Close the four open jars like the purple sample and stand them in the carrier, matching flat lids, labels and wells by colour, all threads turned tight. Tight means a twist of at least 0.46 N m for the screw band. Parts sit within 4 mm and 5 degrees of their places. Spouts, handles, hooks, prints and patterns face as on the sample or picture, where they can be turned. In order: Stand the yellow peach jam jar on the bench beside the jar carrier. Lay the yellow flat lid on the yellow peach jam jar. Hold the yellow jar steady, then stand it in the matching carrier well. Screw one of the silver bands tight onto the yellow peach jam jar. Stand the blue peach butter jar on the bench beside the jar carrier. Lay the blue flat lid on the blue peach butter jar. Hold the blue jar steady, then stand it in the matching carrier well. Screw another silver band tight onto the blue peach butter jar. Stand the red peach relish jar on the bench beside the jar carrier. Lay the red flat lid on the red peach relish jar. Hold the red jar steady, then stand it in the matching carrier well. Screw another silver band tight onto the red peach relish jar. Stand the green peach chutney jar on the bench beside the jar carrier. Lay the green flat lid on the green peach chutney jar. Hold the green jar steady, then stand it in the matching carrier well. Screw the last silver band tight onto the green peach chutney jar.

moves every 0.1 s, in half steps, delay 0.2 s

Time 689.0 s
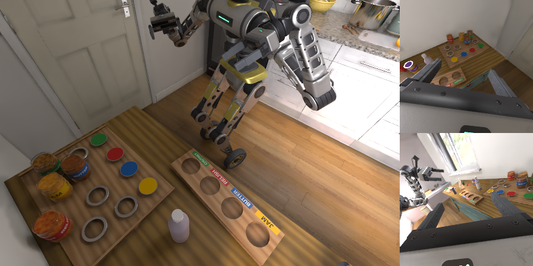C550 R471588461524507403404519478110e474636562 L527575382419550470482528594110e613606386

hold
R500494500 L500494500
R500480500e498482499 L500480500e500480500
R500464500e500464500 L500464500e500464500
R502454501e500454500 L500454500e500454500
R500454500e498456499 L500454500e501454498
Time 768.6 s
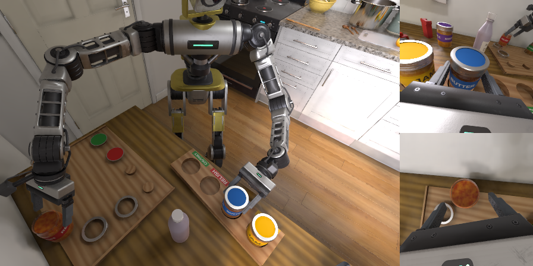C550 R404649291481587454407500537098e401584386 L535651305427526437435500576069e596638409

R495524488 L499506502
R497512492
hold
R501502498
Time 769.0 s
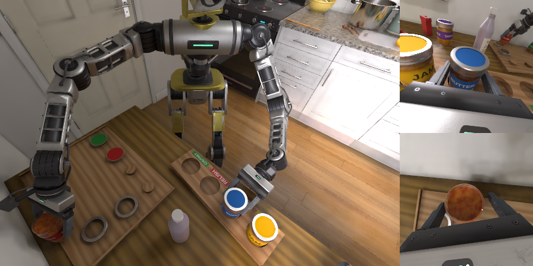C550 R402657287481587453407500537098e407589382 L534653305427525437435500576069e594639409

R500500500
R500500500500500500465 L502500501
hold
hold
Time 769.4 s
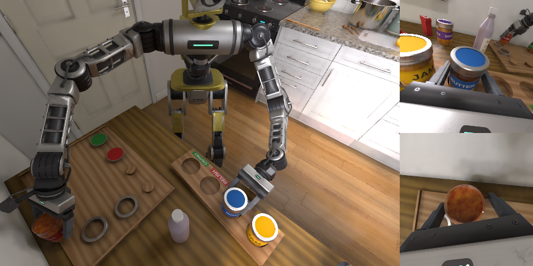C550 R402658286481586453407500537092e407590381 L534653305427525437435500576069e594639409

hold
hold
R500500500500500500493
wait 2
R500484500 L500502500501500498532
R503468504
R518448518498496499500e473462518 Le500500500
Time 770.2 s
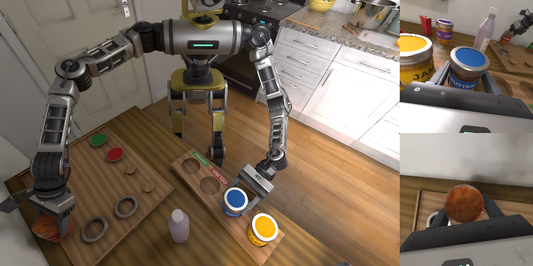C550 R402658286481587454407500537069e408590381 L535653305427525437435500576069e594639410

R539442539500494500500 L501498503499500502500
R559460561500490500500 L510496512
R573484574500488500500 L524494523
R578498581501486498500 L549490542
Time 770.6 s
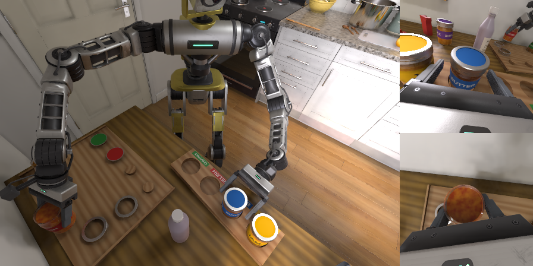C550 R407648292483586453406500534069e403583385 L535654306427526437435500576101e594639410

R581500580501486498500 L560486559
R581500580500488500500 L534488575501508498500
R581500580502488501500 L491492582502514496500
R581500580502486501500e493496510 L445498575504520497500
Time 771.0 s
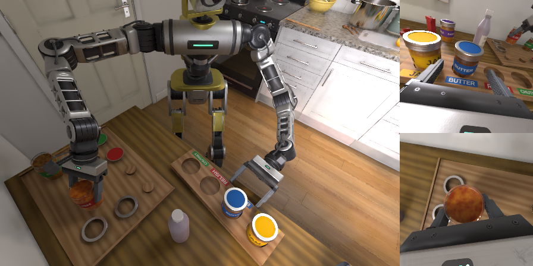C550 R424648308488587452403500525069e395581393 L545651315427526437435500576101e603639418

R581500580500486500500e494494508 L414502567504524497500
R581500580501486498500e499496502 L398504561502524496500
R579502579501486498500e505498494 L398502561501524498500
R581500580500486500500 L400502562501524498500e470516492
